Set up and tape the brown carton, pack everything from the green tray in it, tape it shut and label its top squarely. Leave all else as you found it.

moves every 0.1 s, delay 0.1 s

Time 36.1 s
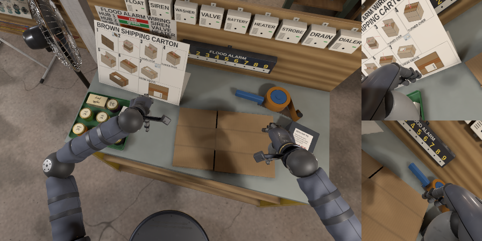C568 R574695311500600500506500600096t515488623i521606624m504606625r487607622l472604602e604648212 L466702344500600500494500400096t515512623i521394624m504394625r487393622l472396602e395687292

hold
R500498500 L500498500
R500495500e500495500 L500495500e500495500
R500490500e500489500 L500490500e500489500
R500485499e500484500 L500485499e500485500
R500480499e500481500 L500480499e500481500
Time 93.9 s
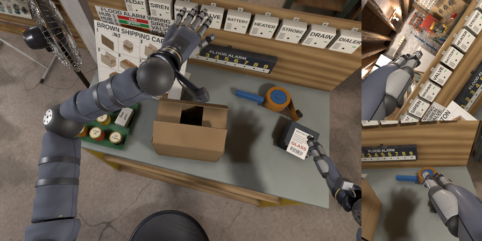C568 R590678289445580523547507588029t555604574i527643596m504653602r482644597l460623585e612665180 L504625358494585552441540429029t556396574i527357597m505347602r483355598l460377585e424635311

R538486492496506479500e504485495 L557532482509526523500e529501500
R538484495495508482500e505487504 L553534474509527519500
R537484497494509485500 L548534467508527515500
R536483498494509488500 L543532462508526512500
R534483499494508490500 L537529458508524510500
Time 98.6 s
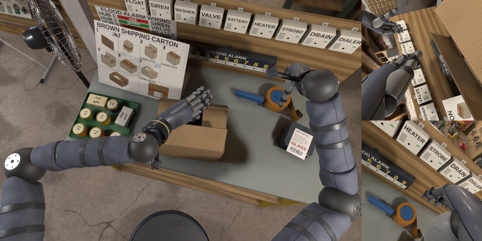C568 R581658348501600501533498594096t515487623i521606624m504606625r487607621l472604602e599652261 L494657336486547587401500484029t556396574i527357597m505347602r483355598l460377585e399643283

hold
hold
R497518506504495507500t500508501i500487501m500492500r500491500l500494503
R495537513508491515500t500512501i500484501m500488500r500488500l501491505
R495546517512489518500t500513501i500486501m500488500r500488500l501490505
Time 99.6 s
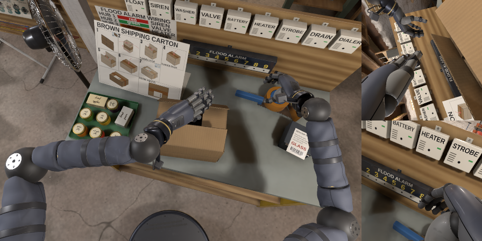C568 R576684361463588528514475596057t515510624i521579625m504584625r487584622l473583610e601667247 L495657336486547587401500484029t556396574i527357597m505347602r483355598l460377585e399643283

R501527529530506500500t500501500i500499500m500499500
R501522529526511495500t500510499i499494499m500497499
R499516526517513493500t500502500i500499500m500499500
R498512521508512493500t500510499i500496500m500496500
R498511518498510493500t500497501i500504501m500499501
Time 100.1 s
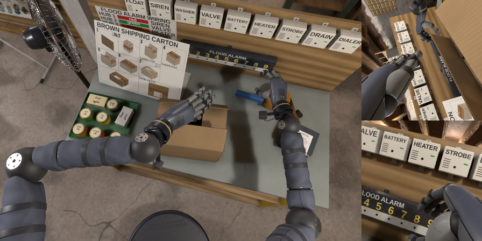C568 R576697378470566569522434572044t515518624i521575625m504579625r487579622l473581609e586688248 L495657336486547587401500484029t556396574i527357597m505347602r483355598l460377585e399643283

R497515515489509493500
R498519513480509494500m500501500
R498523510473509494500
R499524506468508494500
R500524502466506494500
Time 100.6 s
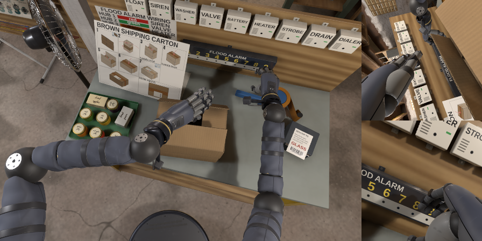C568 R576707385489584553528451583048t515516625i521578626m504578625r487579622l473581609e567695262 L495657336486547587401500484029t556396574i527357597m505347602r483355598l460377585e399643283

R502520498466505494500
R502517496470505495500
R501509496482503496500
hold
hold
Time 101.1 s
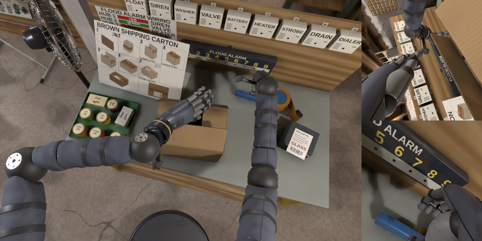C568 R577718383500600502534498594048t515516625i521578626m504579625r487579622l473581609e561680279 L495657336486547587401500484029t556396574i527357597m505347602r483355598l460377585e399643283

R500499500500500500500
R500500500
R499503500t500505500i500495500m500496500r500496500l500495500
R500519500t500506500i500494500m500495500r500495500l500494500
R500534500t500506500i500494500m500495500r500495500l500494500
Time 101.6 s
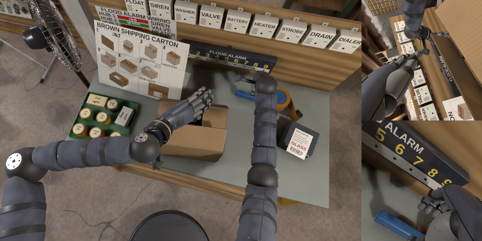C568 R577718382501600502534498594046t515516625i521577626m504578625r487578622l473580609e561680279 L495657336486547587401500484029t556396574i527357597m505347602r483355598l460377585e399643283

R500536500t500506500i500494500m500495500r500495500l500494500
R500529500t500505500i500494500m500495500r500495500l500495500
R500519500t499505500i500493500m500495500r500495500l500495500
R500511499t499506500i500493500m500495500r500495500l500495500
R500504499t500506500i500493500m500495500r500495500l500495500
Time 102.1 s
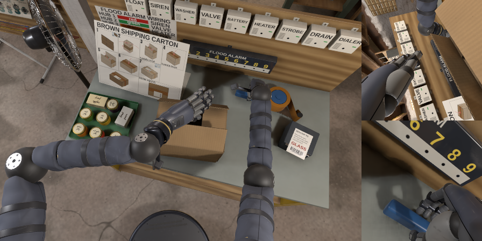C568 R577734382501600501534498594028t515525625i521567626m504569625r487570622l473570609e558682279 L495657336486547587401500484029t556396574i527357597m505347602r483355598l460377585e399643283

Rt500506500i500493500m500495500r500495500l500495500
Rt500502499i500499499m500495500r500495500l500496500
Rm500495500r500495500l500496500
Rt501510497i500492498m500499499r500492500l500493500
R499500499500499500500t502525492i499485496m500496498r500497499
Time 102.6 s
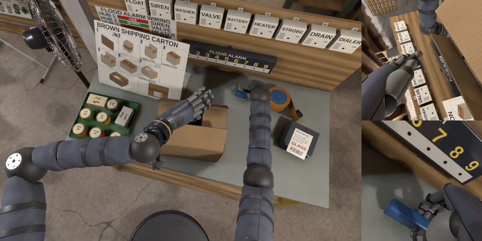C568 R577735382501600502534498594020t515528625i521563626m504563626r487563622l473563609e558682279 L495657336486547587401500484029t556396574i527357597m505347602r483355598l460377585e399643283

R499500494500495500500t504537484i499479493m500493496r501495498l500499500
R499500487500490500500t505542480i499478491m500492496r501494498l501498499
R500500482500486501500t505540481r501495498l501497499
R501500481500484501500t504539482l501498500
R501500484500486500500i496477490r500495498l500499500
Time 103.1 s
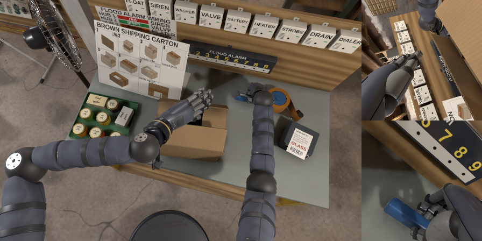C568 R577735378501600502520498598016t516531625i523561626m504562624r488561622l473560609e562686274 L495657336486547587401500484029t556396574i527357597m505347602r483355598l460377585e399643283

R501500487500489500500l500499500
R501500489500490500500
R502500489499490500500
R502500488499490500500t504538482i505474490m501492497l500499500
R503500487500490500500
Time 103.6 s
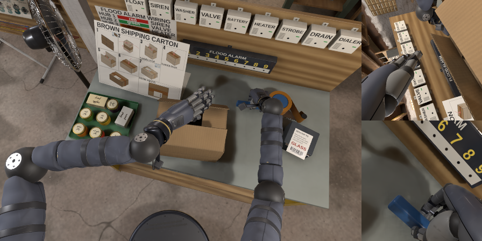C568 R577735370501600502497498600015t515532624i515562626m504562624r487559621l473559609e568689267 L495657336486547587401500484029t556396574i527357597m505347602r483355598l460377585e399643283

R503500487500490500500
R502500487500490501500
R503500488500490501500
R503500488500490500500
R503500487500490500500t502537482i504473488l500499500
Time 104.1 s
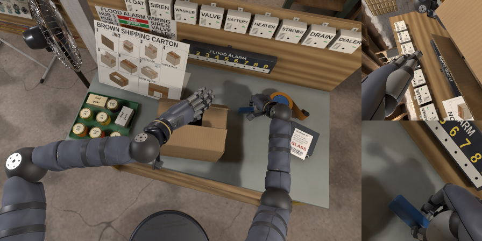C568 R579735363499600502478498598015t515532624i515563626m504562624r487559621l473558609e573690262 L495657336486547587401500484029t556396574i527357597m505347602r483355598l460377585e399643283

R503500486499490500500
R503500487499489500500
R504500487500489500500t499538482i496477491m500493498l500499500
R504500487500490500500
R504501487500490500500
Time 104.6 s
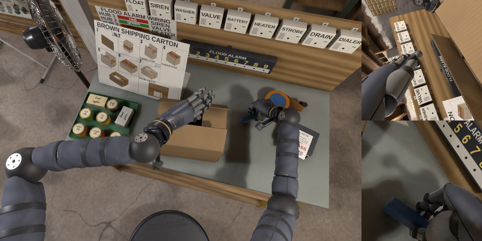C568 R580735356500600502459498591016t517530625i525561626m504561624r487560621l474558609e577690257 L495657336486547587401500484029t556396574i527357597m505347602r483355598l460377585e399643283

R504501487500490500500i498476490m500493497l501497499
R504501487499490500500
R503500487499490500500
R504500486500490501500i504473489
R504500482500488501500
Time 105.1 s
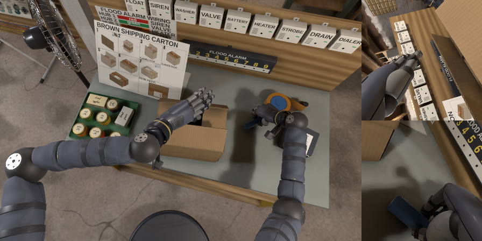C568 R582735349500600501442499582016t514531625i515562626m503562625r487560621l473557609e581689254 L495657336486547587401500484029t556396574i527357597m505347602r483355598l460377585e399643283

R504500478500485500500
R503500476499484500500t499538481i497477490l499499500
R502501477499485500500i495479491
R500501478500486500500
R498500478499487500500t500538482i498477490
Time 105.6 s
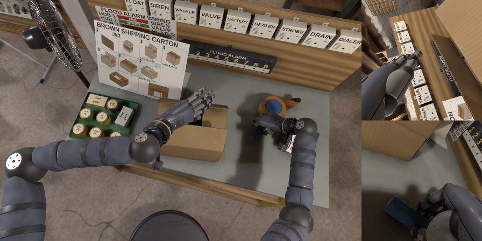C568 R584735338499600502423498564016t516531625i522562626m504561625r487560621l474558609e585688249 L495657336486547587401500484029t556396574i527357597m505347602r483355598l460377585e399643283

R496500477499489501500i500475489l500498499
R494500478499491501500
R493500479499492500500t499538482i496477490
R491501480500493500500i490482493m501495498l499498500
R491501482500495501500
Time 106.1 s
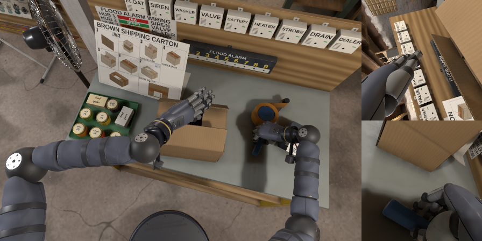C568 R582735326499600501412499547016t514529625i530559625m504560624r487560621l474559609e588689241 L495657336486547587401500484029t556396574i527357597m505347602r483355598l460377585e399643283

R490501483499496501500t502540482i492480492
R490501484499497500500
R491501486499498500500t504539482i496476490m500493497l503497499
R494501492
hold
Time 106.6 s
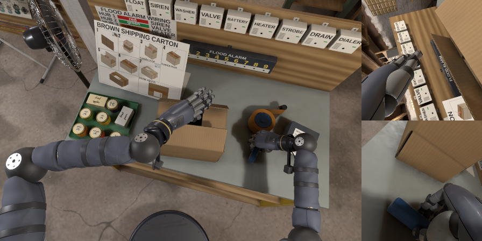C568 R577735317499600501409499541016t512531624i520562626m504562625r487560621l471558609e590691233 L495657336486547587401500484029t556396574i527357597m505347602r483355598l460377585e399643283

hold
Rt506538482l501499499
Rt504530488i499481493m500495498r501497499
Rt501511497i500493498m500498499r500499500l501500500
R500500500t500499500i500501500m500501500r500501500l500501501
Rt500498500i500502500m500502500r500502500l500502501
Rt500497500i500503500m500504500r500504500l500503500
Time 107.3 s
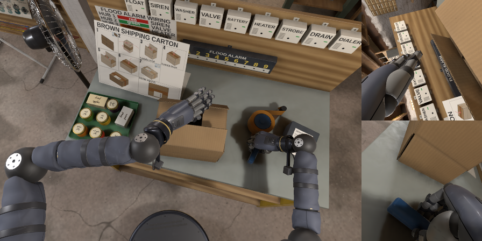C568 R576735317499600501409498541020t512529625i521564627m504563625r487561622l473559609e590691233 L495657336486547587401500484029t556396574i527357597m505347602r483355598l460377585e399643283

Rt500497500i500504500m500504500r500505500l500505500
Rt501490499i500511499m500512500r500510500l500511500
Rt502484500i500517499m500519501r500513500l500520501
Rt502483500i500517499m500517501r500518500l500519501
Rt502489500m500510500l501513500
